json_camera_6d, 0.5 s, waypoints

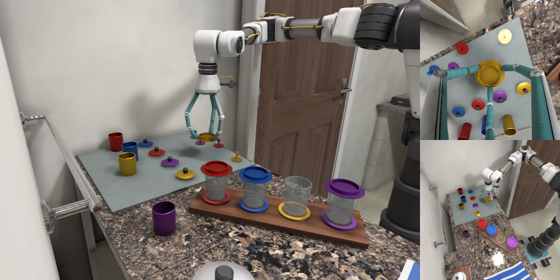R -10 -18 927, -1 93 36, -34 33 -88, 62, tips 0 -37 199, 33 19 199, -33 20 199. Base. Camera 1310, 1 -94 -35
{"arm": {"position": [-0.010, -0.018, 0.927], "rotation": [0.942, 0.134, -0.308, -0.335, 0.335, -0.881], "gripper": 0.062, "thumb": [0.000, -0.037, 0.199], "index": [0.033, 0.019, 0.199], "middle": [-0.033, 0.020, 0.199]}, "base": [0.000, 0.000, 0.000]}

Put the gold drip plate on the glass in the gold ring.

{"arm": {"position": [0.075, -0.001, 0.818], "rotation": [0.942, 0.126, -0.310, -0.334, 0.333, -0.882], "gripper": 0.045, "thumb": [0.000, -0.029, 0.198], "index": [0.023, 0.013, 0.197], "middle": [-0.022, 0.013, 0.197]}, "base": [0.000, 0.000, 0.000]}
